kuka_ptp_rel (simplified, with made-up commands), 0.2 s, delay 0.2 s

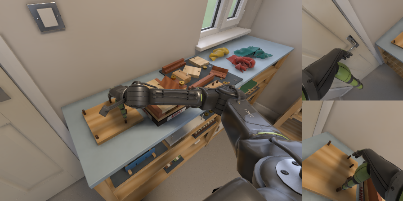R joints 66 40 -73 115 27 -72 64, 540 -97 82, 28 5 -96, 94 18 29, 96, tips 16 -12 123, 24 106 124, 7 106 125, -10 40 66, -21 39 59. L joints 109 64 -72 102 83 -93 36, 480 328 318, 0 0 -100, -100 0 0, 96, tips 15 12 123, 21 -106 124, 4 -106 125, -13 -107 122, -28 -104 102. Torso joints 339. Base. Camera 96 -36 513, 65 -33 -69, -45 -89 0

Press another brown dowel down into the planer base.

R: PTP_REL {A1 1.27, A2 0.03, A3 0.81, A4 -0.43, A5 1.85, A6 -0.35, A7 -1.09}
